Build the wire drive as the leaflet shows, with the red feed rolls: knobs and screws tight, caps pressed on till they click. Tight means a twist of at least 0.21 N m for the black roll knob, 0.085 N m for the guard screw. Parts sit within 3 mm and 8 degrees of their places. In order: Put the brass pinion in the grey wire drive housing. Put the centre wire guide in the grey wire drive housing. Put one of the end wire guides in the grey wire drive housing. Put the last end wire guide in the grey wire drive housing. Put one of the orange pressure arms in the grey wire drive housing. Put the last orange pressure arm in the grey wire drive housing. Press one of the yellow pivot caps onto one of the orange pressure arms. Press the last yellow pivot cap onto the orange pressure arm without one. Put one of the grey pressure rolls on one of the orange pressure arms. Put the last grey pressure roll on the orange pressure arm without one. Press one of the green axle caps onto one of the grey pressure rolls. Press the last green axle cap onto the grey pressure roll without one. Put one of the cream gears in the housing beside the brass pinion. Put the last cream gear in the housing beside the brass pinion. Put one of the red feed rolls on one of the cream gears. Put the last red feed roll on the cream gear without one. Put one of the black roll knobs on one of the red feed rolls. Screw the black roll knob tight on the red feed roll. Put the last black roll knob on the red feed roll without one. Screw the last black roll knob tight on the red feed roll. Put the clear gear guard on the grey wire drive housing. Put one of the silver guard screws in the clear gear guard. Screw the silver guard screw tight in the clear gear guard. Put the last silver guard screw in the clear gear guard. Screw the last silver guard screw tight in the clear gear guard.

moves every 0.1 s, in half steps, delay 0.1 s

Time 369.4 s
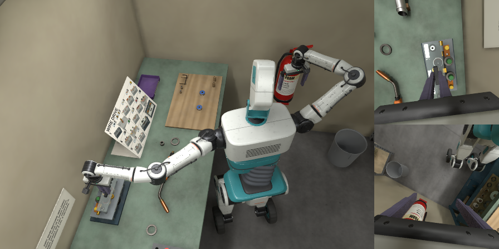C555 R627850556500600500402500481128e675774499 L368868399500600500401500516013e443810396

L500510500
L500512500
hold
hold
hold
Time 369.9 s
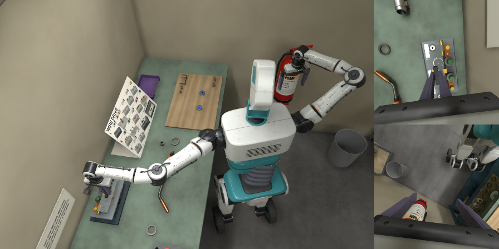C555 R627850556500600500402500481128e675774499 L368869399500600500401500515013e443811396

L500504500500498500514
L500504500500498500510
hold
hold
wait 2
L500488500
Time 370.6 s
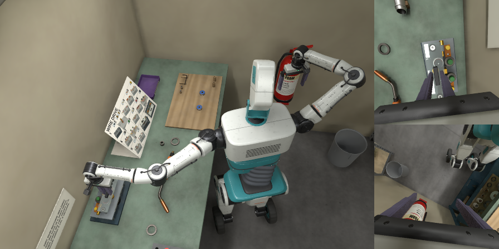C555 R627850556500600500402500481128e675774499 L368870399500600500401500515023e443811396

L500470500
L512462499
L532462495
L543472492
L543488492
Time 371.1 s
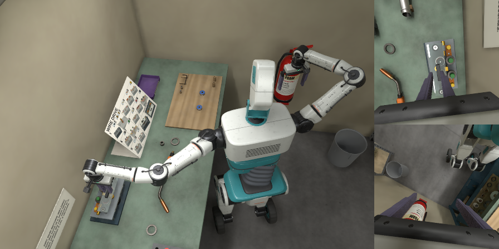C555 R627850556500600500402500481128e675774499 L373862399500600500401500515023e448807391

L532500495
hold
L502502500
hold
hold
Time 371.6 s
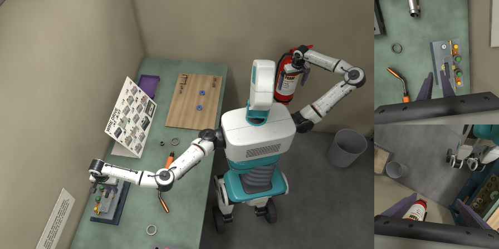C555 R627850556500600500402500481128e675774499 L378861398500600500401500515023e452808388

B500500495
B500500482
R502500500 L500500502 B500500464
B500500450
L501498504 B500500442
